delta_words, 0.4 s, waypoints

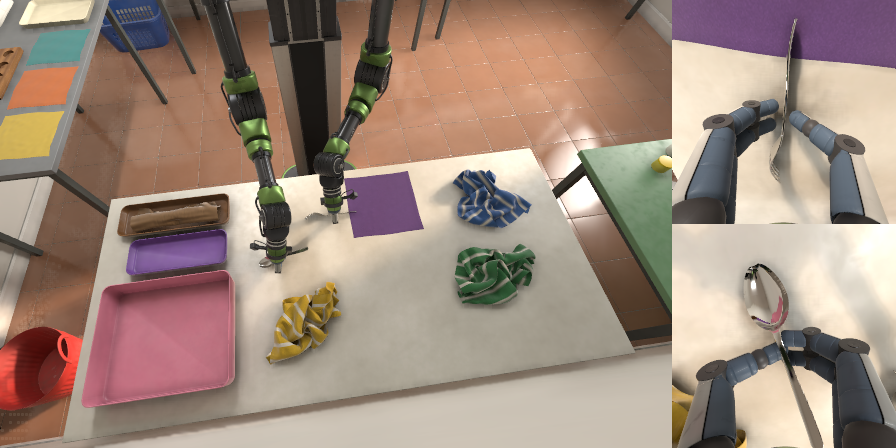R -207 1039 379, -9 99 9, 2 -9 100, 0, tips 0 -5 129, 12 4 131, -12 4 130. L -24 1038 554, 0 100 8, 15 8 -99, 12, tips 0 15 144, 12 -14 146, -12 -15 145. Base. Camera 1057, -1 90 44, 100 1 0

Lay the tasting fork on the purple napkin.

R right 0 open 1t500502499i500498499m500499499 L right 0 close 2t500498500i500502500m500502500 B500500500
